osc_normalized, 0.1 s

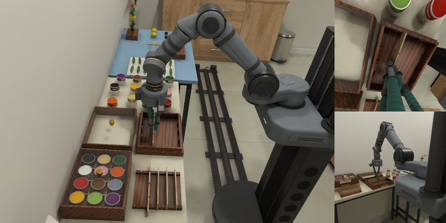R 577 34 42, -2 -2 -100, -49 -87 2, 8. Base. Camera 568 940 802, -4 -80 -60, -100 -1 7

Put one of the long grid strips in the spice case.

[0.003, 0.003, -0.020, 0.001, -0.015, 0.001, 1.00, 0.000, 0.000, 0.000]
